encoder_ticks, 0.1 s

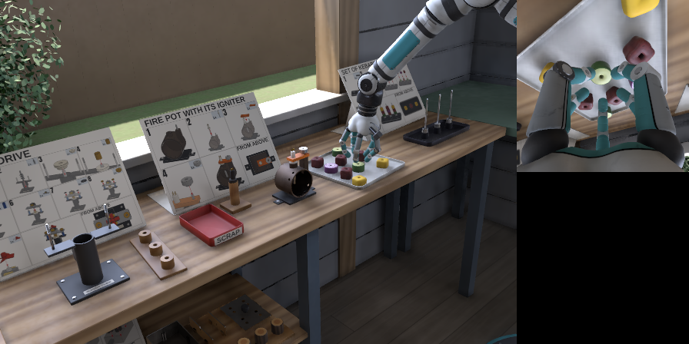R joints 4 49 88 0 33 0, 699 -46 61, 17 -2 -98, 98 -8 17, 48, tips 0 -32 147, 31 -10 146, 19 26 146, -19 26 146, -30 -10 146. Torso joints 731. Base. Camera 48 1325 665, 57 -72 -40, -80 -59 -7
2095,2606,3051,2046,2420,2053,48,0,-32,147,31,-10,146,19,26,146,-19,26,146,-30,-10,146,731,0,0,2048

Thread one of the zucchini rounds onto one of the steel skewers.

2097,2606,3050,2046,2420,2050,48,0,-32,146,31,-10,146,19,26,146,-19,26,146,-30,-10,146,731,0,0,2048
